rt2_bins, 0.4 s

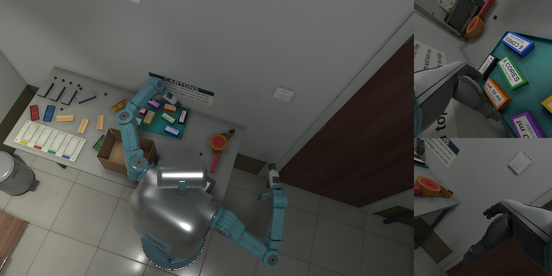R 460 -329 192, 31 14 -94, 85 39 34, 96, tips 15 -12 123, 21 106 124, 4 106 126. L 594 401 72, 11 16 -98, -19 97 14, 91, tips 15 6 125, 21 -99 125, 4 -99 125. Base. Camera -189 -176 1758, 38 14 -91, 51 -86 8

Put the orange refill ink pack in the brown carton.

0 128 128 128 128 128 128 0 128 128 128 128 128 128 128 128 128 126 126 101 128 128 138 13 128 128 128 128 128 128 128 128 128 128 128 128
